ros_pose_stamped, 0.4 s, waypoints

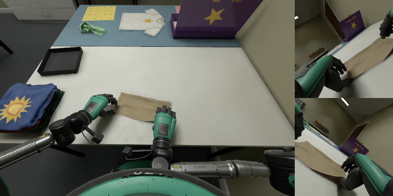R 342 -52 809, 61 -9 -79, 78 -14 62, 24, tips 15 29 123, 21 70 126, 4 66 125, -13 66 122, -27 68 109. L 390 157 802, 38 -24 -89, -84 32 -44, 21, tips 15 -29 124, 21 -67 125, 4 -64 125, -13 -64 122, -28 -66 109. Base. Head 0 51. Camera 121 0 1298, 54 0 -84, 0 -100 0
right_pose: {position: {x: 0.3421, y: -0.0522, z: 0.8087}, orientation: {x: 0.725, y: 0.607, z: 0.216, w: 0.243}}
right_gripper: {position: 0.0242}
right_thumb: {thumb_x: 0.0147, thumb_y: 0.0285, thumb_z: 0.1234}
right_index: {index_x: 0.0206, index_y: 0.0699, index_z: 0.1264}
right_middle: {middle_x: 0.0039, middle_y: 0.0655, middle_z: 0.1253}
right_ring: {ring_x: -0.0127, ring_y: 0.0663, ring_z: 0.1220}
right_little: {little_x: -0.0273, little_y: 0.0684, little_z: 0.1094}
left_pose: {position: {x: 0.3896, y: 0.1571, z: 0.8019}, orientation: {x: -0.544, y: 0.807, z: -0.212, w: 0.091}}
left_gripper: {position: 0.0213}
left_thumb: {thumb_x: 0.0153, thumb_y: -0.0293, thumb_z: 0.1237}
left_index: {index_x: 0.0205, index_y: -0.0673, index_z: 0.1255}
left_middle: {middle_x: 0.0041, middle_y: -0.0639, middle_z: 0.1254}
left_ring: {ring_x: -0.0127, ring_y: -0.0644, ring_z: 0.1216}
left_little: {little_x: -0.0275, little_y: -0.0665, little_z: 0.1092}
base: {forward: 0.0000, left: 0.0000, turn_left: 0.000}
head: {pan: 0.001, tilt: 0.892}

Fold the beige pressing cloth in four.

right_pose: {position: {x: 0.3424, y: -0.0523, z: 0.8107}, orientation: {x: 0.725, y: 0.607, z: 0.216, w: 0.243}}
right_gripper: {position: 0.0216}
right_thumb: {thumb_x: 0.0152, thumb_y: 0.0287, thumb_z: 0.1242}
right_index: {index_x: 0.0205, index_y: 0.0649, index_z: 0.1254}
right_middle: {middle_x: 0.0039, middle_y: 0.0648, middle_z: 0.1252}
right_ring: {ring_x: -0.0127, ring_y: 0.0656, ring_z: 0.1220}
right_little: {little_x: -0.0272, little_y: 0.0678, little_z: 0.1094}
left_pose: {position: {x: 0.3890, y: 0.1572, z: 0.8045}, orientation: {x: -0.544, y: 0.807, z: -0.212, w: 0.091}}
left_gripper: {position: 0.0243}
left_thumb: {thumb_x: 0.0144, thumb_y: -0.0261, thumb_z: 0.1249}
left_index: {index_x: 0.0205, index_y: -0.0653, index_z: 0.1255}
left_middle: {middle_x: 0.0041, middle_y: -0.0643, middle_z: 0.1254}
left_ring: {ring_x: -0.0126, ring_y: -0.0649, ring_z: 0.1216}
left_little: {little_x: -0.0275, little_y: -0.0669, little_z: 0.1092}
base: {forward: 0.0000, left: 0.0001, turn_left: 0.000}
head: {pan: 0.001, tilt: 0.891}
